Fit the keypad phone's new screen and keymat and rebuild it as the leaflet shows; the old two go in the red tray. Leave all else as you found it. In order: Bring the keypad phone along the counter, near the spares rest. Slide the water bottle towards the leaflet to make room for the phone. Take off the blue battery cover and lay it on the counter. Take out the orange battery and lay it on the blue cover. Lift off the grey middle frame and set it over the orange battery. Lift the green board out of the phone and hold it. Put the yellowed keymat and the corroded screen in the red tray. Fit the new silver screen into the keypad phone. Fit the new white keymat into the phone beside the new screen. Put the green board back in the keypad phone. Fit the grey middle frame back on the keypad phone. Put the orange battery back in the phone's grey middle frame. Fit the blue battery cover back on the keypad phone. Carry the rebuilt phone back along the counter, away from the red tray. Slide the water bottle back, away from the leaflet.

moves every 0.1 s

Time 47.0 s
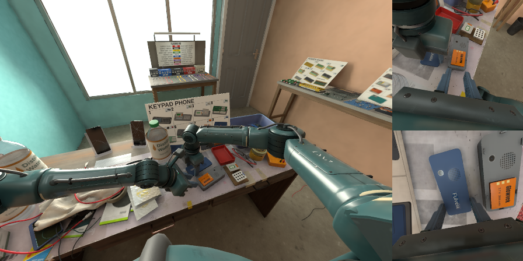C536 R492630346501600500560500420057e561560318 L494615323557573538555500417030e395558277 E486536

hold
hold
hold
R500498500 L500499500500500500470
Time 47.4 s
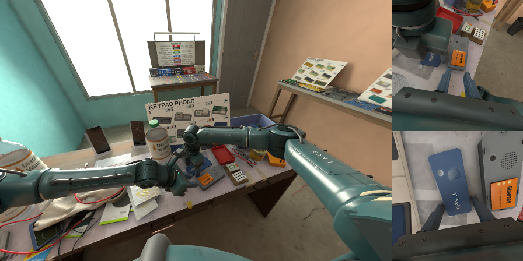C536 R492631346500600500560500420068e561560317 L494615323557573537555500417029e395558277 E486536

R500494500
R501489499500500500489
R504483495
R507480489
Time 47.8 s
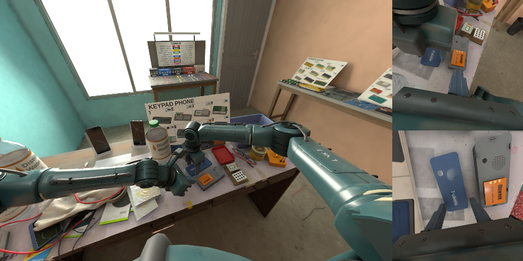C536 R493625344500600500559500420057e563558318 L494615323557573537555500417000e395557277 E486536

R513482479
R519487471499499500500
R520491470
R518493474e521494495
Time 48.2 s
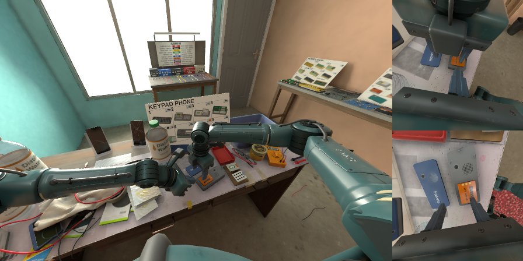C536 R501620332500600500560500420057e574555316 L494615323557573537555500417000e395557277 E486536

R513495481
R508497487
R504499494
R501500498
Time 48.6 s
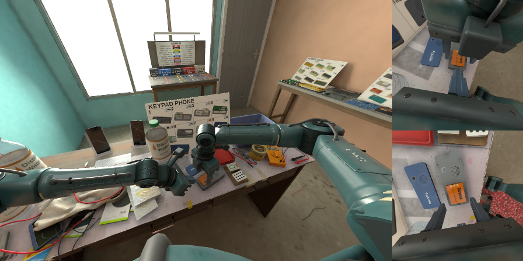C536 R504618328500600500560500420057e579554314 L494615323557573537555500417000e395557277 E486536

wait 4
R500499500
hold
hold
hold
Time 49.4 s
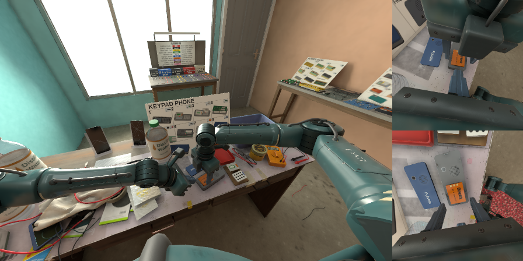C536 R504618328500600500560500420057e579554314 L494615323557573537555500417000e395557277 E486536

R500504500500500500494
R500509500
R500512500
R501513500
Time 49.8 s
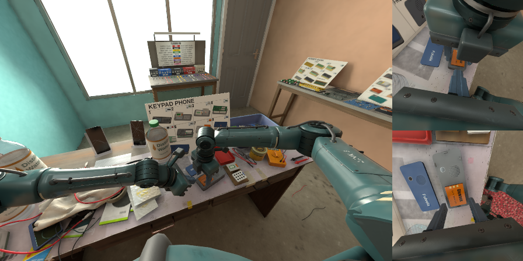C536 R504622328500600500560500420051e579555314 L494615323557573537555500417000e395557277 E486536

R501511500
R500508500
R499505500
R500503500
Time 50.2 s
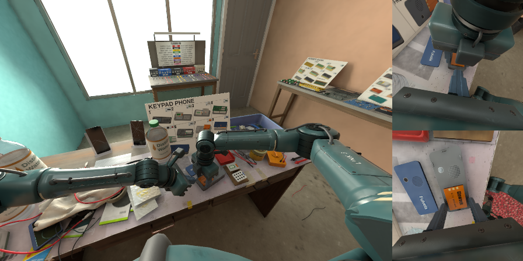C536 R504625328500600500560500420051e578557314 L494615323557573537555500417000e395557277 E486536

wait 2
R500500500
hold
R500500500500501500485
hold
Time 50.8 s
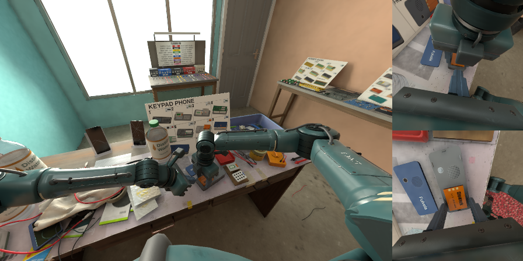C536 R504625328500600500560500420049e578557314 L494615323557573537555500417000e395557277 E486536

hold
hold
hold
R500497500500500500493
R500493500500500500504
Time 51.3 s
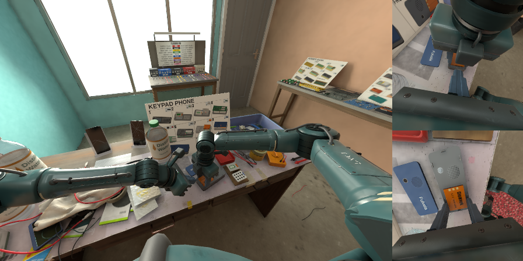C536 R504625328500600500560500420041e578557314 L494615323557573537555500417000e395557277 E486536

R499490501
R499489503
R497492510
R494497519500499500500
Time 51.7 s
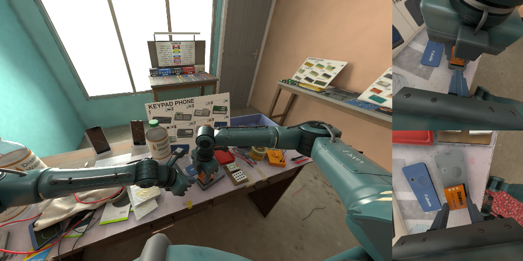C536 R504621330500600500560500420041e578555314 L494615323557573537555500417000e395557277 E486536

R491500530
R489500537
R489502536e479497506
R491504529501499500500
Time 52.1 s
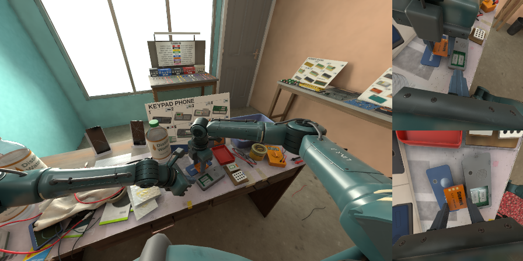C536 R499621344500600499560499420041e570555317 L494615323557573537555500417000e395557277 E486536

R494509520
R497513510
R499511504
R500507501 L500500500
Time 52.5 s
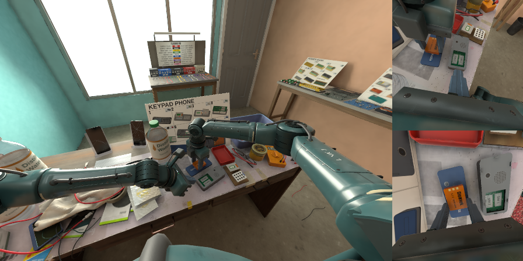C536 R497626349500600500561500421041e565557317 L494615323557573537555500417000e395558277 E486536

R500505500
R500504500
hold
hold
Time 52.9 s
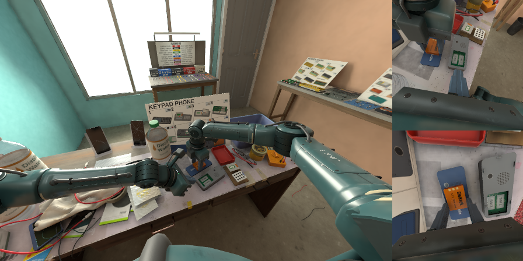C536 R497628350500600500561500421041e565558317 L494615323557573537555500417000e395558277 E486536

R500500499500500500510
hold
hold
hold
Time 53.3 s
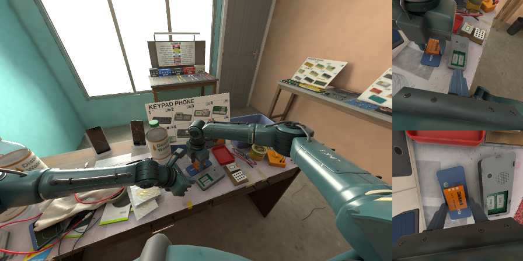C536 R497628349500600500561500421051e565558317 L494615323557573537555500417000e395558277 E486536

hold
R500495500
R501489500500500500523
R506485496
R512485491
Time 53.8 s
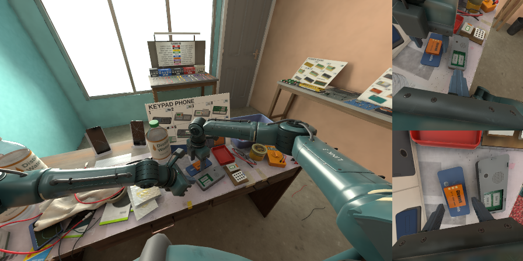C536 R499624349500600500561500421069e567556317 L494615323557573537555500417000e395558277 E486536

R521489485500501500500
R529494480
R531497479
R527497481
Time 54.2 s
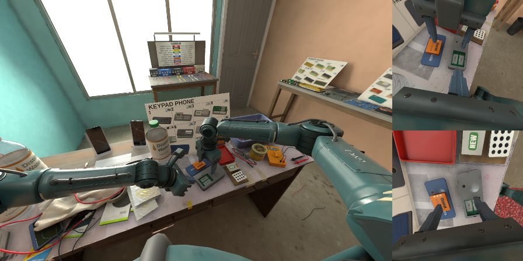C536 R510620341500600500560500420074e580554314 L494615323557573537555500417000e395558277 E486536

R520498485
R513499491e513495495
R506500496
R501500499500501500500
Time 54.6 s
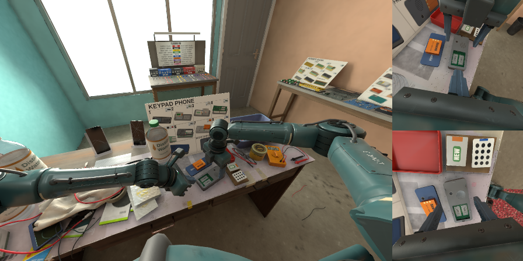C536 R516619337500600500560500420074e587552311 L494615323557573537555500417000e395557277 E486536

hold
R500500500
R500501500500500500494
R500506500
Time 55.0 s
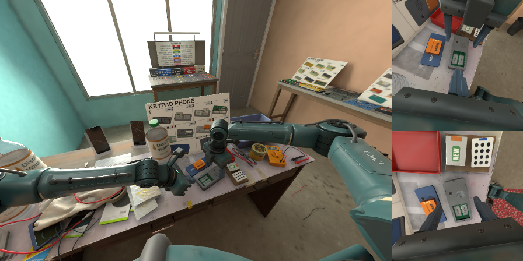C536 R516619336500600500560500420071e587552311 L494615323557573537555500417000e395557277 E486536

R501512499
R501517499
R501518500
R500514500
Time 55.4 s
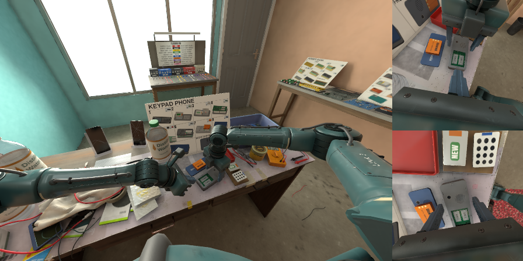C536 R516626336500600500560500420068e587555310 L494615323557573537555500417000e395557277 E486536

R500509500500500499500
R500505500
R500503500
R500502500
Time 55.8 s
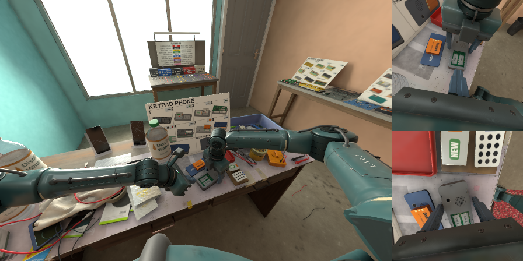C536 R516629336501600500560500420068e586557310 L494615323557573537555500417000e395557277 E486536

hold
hold
hold
R500500500500500500477 L504502503
L509504506
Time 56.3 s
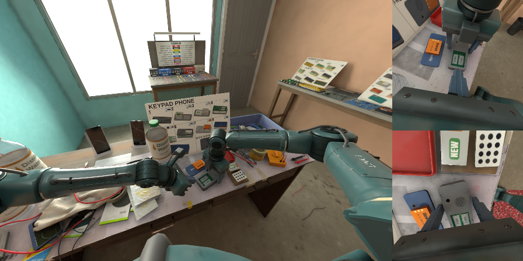C536 R516629336501600500560500420063e586557311 L495615323557573537555500417000e396558277 E486536

L516507511500499499500
L522510514
L525514516500499500500
L525516517
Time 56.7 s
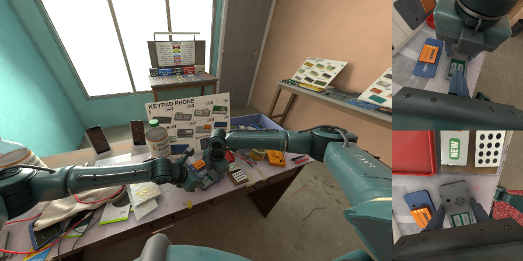C536 R516629336501600500560500420057e586557310 L504620329557573538556500417000e405562282 E486536

L519516513500499500500
L513514509e517506505
L507510505
L503507503
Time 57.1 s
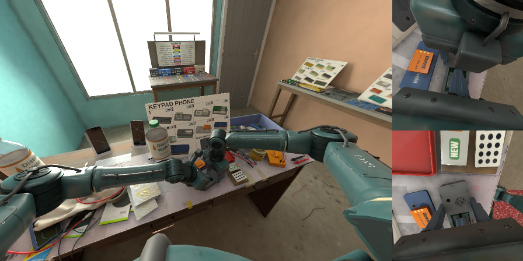C536 R516629336501600500560500420057e586557310 L510626334556573538557500418000e413565284 E486536

R500499500 L501506501
R500498500 L500507500
R500496500 L500509500
R500495500 L500511501
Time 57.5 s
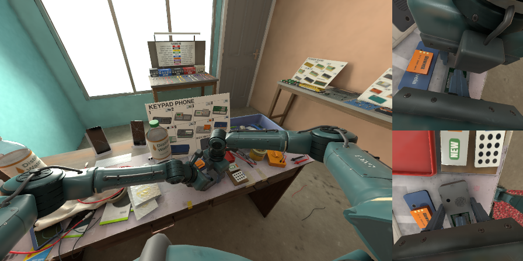C536 R516629336501600500560500420057e586557311 L511626334557572539557500418000e413566284 E486536

R500495500 L500511501
R500497501 L500512501
R500497501 L500513500
R500497501
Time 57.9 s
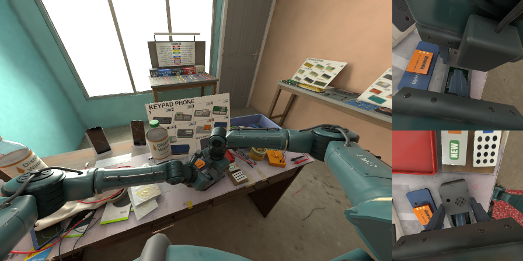C536 R516627336501600500560500420057e586556311 L511627334557572539556500417000e414566284 E486536

hold
hold
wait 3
R501501502
hold
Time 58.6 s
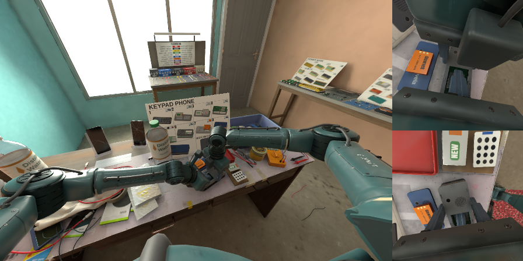C536 R516626337501600500560500420057e586556311 L511627334558572539556500417000e413567284 E486536

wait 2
L500509500
L499505500
L498500499
L497495498
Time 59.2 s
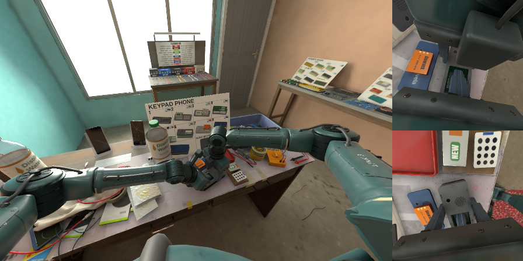C536 R516626336501600500560500420057e586556311 L510626334557573539557500418000e413566284 E486536

L492487494
R500499500 L486480491
R500494500 L480475487
R499490501 L477473484500500500540e473480492
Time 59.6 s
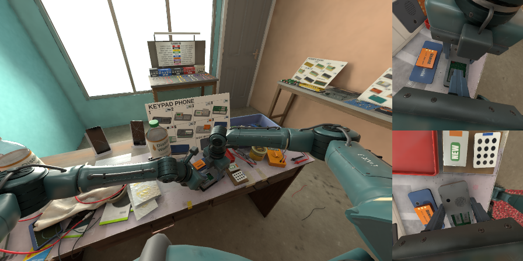C536 R516625336501600500560500420057e586555310 L505618330556573539557500418000e406562282 E486536

R496491506 L479476486500500500540e477482492
R491496512 L482484488499500502540
R483499522 L484492488495500508540
R478501529 L482497487490501514540
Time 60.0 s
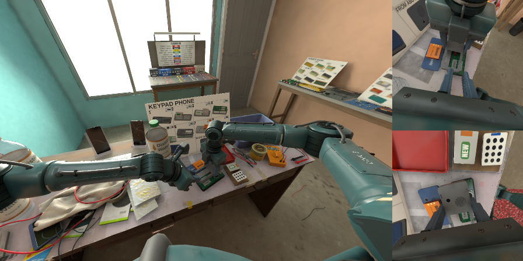C536 R512623342501600500560499420057e581555313 L496610324552577537557500418026e398554280 E486536

R477502530 L475501483485501522534
R480504527501499500500 L469504478481500528500
R487510518e480501505 L469503477480500528500
R493514510 L471502479482501525500
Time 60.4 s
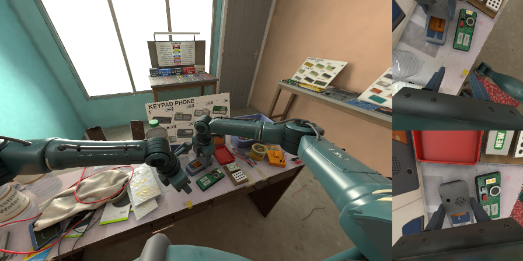C536 R504625353501600500560499420057e569556317 L484611316520597514557500418060e404541284 E486536

R497512504 L478501484486501519500
R499508501 L486500490491500513500
R500505500 L493500496496500507500
R501504500 L498501499
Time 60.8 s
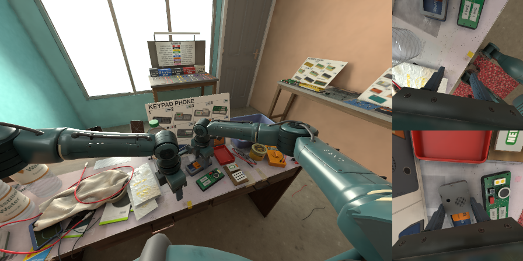C536 R503629354501600500560500420057e567557317 L477611311500600500557500418060e409538287 E486536

hold
hold
hold
R500501500500500500511
hold
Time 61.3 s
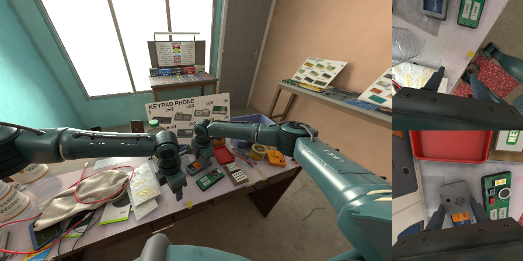C536 R503629354501600500560500420060e568558317 L477611311500600500557500418060e409538287 E486536

hold
hold
R500497500
R500493500
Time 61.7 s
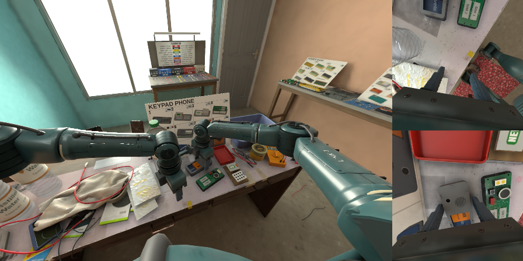C536 R503629354501600500560500420068e568558317 L477611311500600500557500418060e409538287 E486536

R502487500 L502501502500500500504
R506480500 L506502507500499500500
R514479501500499500492 L513505515500497500500e517503507
R524482503500497500500 L520507523500496500500e525505510
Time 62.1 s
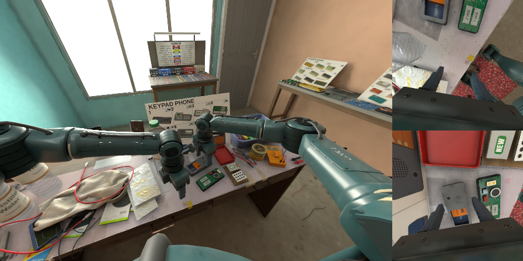C536 R506622354501600500561500421061e572554317 L480613314500600500559500419064e413539288 E486536

R534486503500495500500 L526510530500495500500e534508511
R540488503500494500500 L531512536500494500500
R539490504500495500500 L532511536500493500500
R533492503500496500500 L528509532500494499500
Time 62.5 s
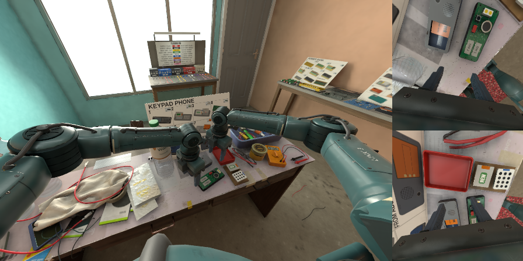C536 R522616356501600501567500425060e584551312 L493617329499600499566500424064e430544293 E486536

R524494502499497500500 L521508525501496499500
R516496502499498500500 L514505518501497500500
R509498501500499500500 L508503510
R504499500 L503501504
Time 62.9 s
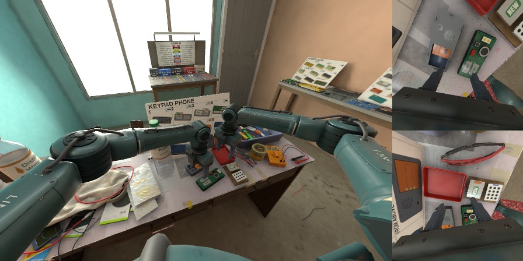C536 R530614356500600500569500428060e590550310 L499619337500600499569500428064e442547293 E486536

hold
hold
hold
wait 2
R499500499
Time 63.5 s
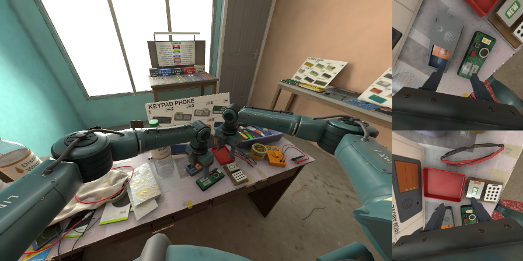C536 R530614356500600500569500428060e590550310 L500619337500600500569500428064e442547293 E486536

hold
hold
hold
B499500495
B499500481
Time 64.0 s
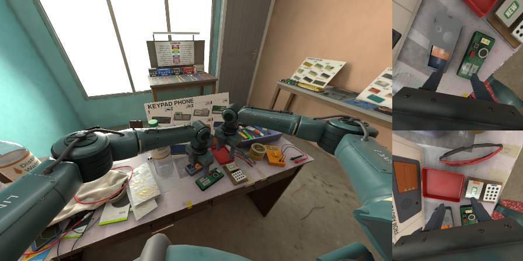C536 R530614356500600500569500428060e590550310 L500619337500600500569500428064e441547293 E486536

B500500466
B501500459
B500500464
B500500479
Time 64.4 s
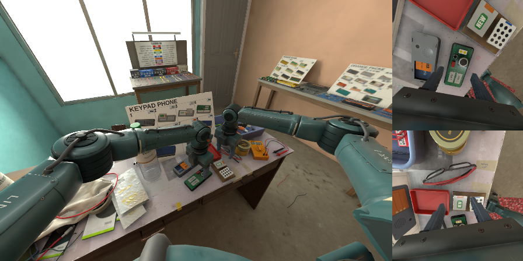C536 R530614356500600500569500428060e589550310 L500619337500600500569500428064e441547293 E486536

hold
hold
hold
hold
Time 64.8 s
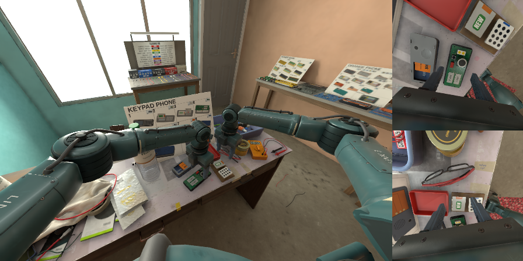C536 R530614356500600500569500428060e590550310 L500619337500600500569500428064e442547293 E486536

L499506500500501500494
L498512500
L498516500500501500500
L499516500
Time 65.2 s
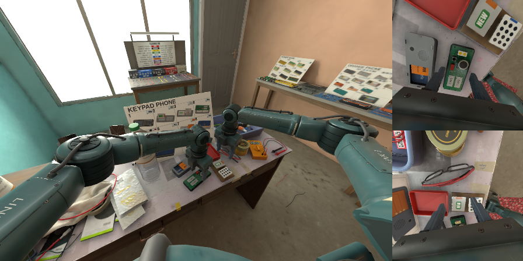C536 R530614356500600500569500428060e590550310 L499625337500600500568500427058e442550293 E486536

L500514500500501500500
L500509500
L500505500
L500504500
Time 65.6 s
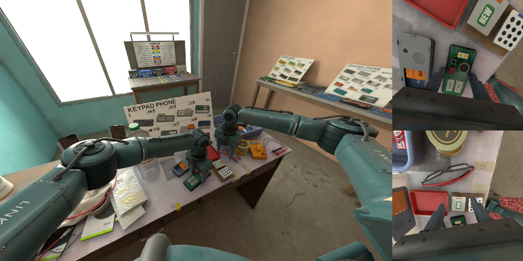C536 R530614356500600500569500428060e590550310 L499628337500600500567500426058e443553292 E486536

hold
hold
hold
L500500500500500500487
hold
